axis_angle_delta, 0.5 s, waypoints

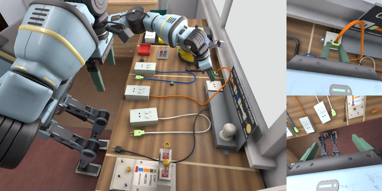R 390 -187 314, 0 0 -100, 0 -100 0, 110. L 782 88 99, 51 0 -86, 0 -100 0, 27. Base. Camera 566 -569 634, -12 68 -72, 99 13 -5

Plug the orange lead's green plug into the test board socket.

right position: 0.0 0.0 0.0
left position: 2.4 0.7 -0.8; rotation: 0.01 -1.00 -0.01 4.2; gripper: 0.0
